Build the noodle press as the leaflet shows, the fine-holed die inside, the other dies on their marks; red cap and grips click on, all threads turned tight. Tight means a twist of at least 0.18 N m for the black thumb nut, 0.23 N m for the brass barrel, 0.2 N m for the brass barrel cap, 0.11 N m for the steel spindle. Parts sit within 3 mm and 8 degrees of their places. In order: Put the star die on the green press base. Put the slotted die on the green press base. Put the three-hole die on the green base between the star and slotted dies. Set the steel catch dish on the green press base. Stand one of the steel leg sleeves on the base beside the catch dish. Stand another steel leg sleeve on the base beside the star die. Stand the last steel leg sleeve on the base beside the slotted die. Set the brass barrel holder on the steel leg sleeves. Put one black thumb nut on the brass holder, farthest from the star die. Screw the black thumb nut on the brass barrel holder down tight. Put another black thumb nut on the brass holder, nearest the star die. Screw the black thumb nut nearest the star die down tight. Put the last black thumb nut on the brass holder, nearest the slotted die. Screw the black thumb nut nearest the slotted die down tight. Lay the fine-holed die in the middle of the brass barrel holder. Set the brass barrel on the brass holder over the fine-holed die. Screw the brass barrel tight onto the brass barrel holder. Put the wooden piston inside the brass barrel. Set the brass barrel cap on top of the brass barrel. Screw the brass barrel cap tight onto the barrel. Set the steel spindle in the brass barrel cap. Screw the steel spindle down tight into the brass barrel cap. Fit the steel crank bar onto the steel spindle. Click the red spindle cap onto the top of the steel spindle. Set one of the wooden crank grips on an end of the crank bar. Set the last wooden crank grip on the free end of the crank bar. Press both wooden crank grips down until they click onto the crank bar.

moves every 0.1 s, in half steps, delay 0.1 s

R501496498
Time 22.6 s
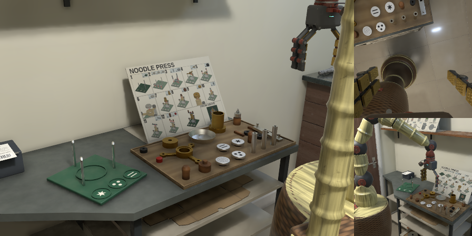C521 R604562513500600501591500542132e596444420

B503501500
B511502500
B521504500
R495500502 B530506500
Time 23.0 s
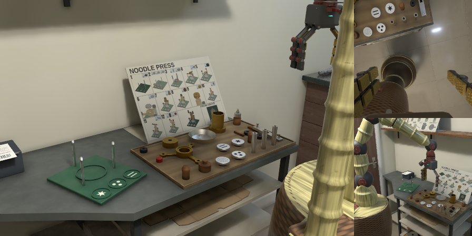C521 R603562514500600501591500542132e595444422

B534507500
B535507499
B531506499
B524505500
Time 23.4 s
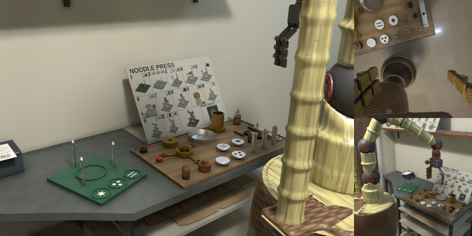C521 R594563527500600500591500542132e587444433

B513503500
hold
hold
hold
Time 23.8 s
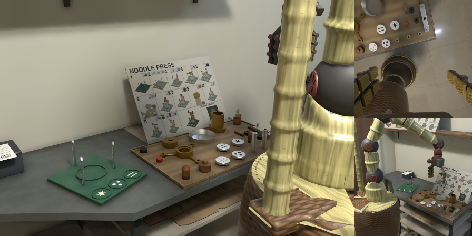C521 R591562530500600501591499541132e583444437

hold
hold
hold
hold
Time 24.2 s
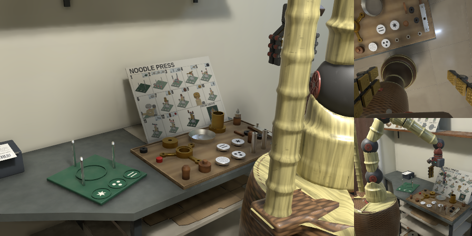C521 R591562530500600501591500542132e583444438

hold
R485518506500508500460
R468544519500516500460
R451574532500526500460
